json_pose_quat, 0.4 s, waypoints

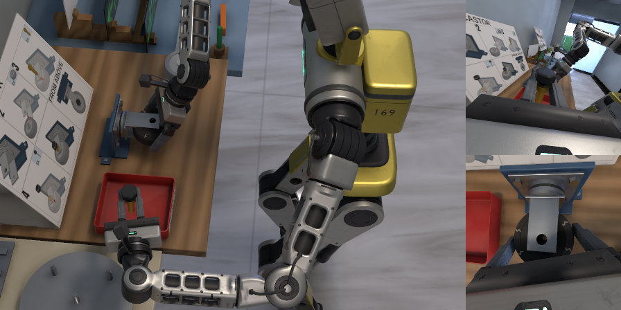R 457 0 60, 49 10 -87, 20 -98 0, 110. L 475 274 184, 17 -98 0, -98 -17 0, 23. Base. Camera 273 1144 1576, -1 -58 -82, -100 -3 3
{"right": {"position": [0.457, 0.000, 0.060], "rotation": [0.026, -0.961, -0.097, -0.256], "gripper": 0.110}, "left": {"position": [0.475, 0.274, 0.184], "rotation": [0.454, 0.542, -0.455, 0.542], "gripper": 0.023}, "base": [0.000, 0.000, 0.000]}

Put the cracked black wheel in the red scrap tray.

{"right": {"gripper": 0.070}, "left": {"rotation": [0.454, 0.541, -0.455, 0.542], "gripper": 0.013}}
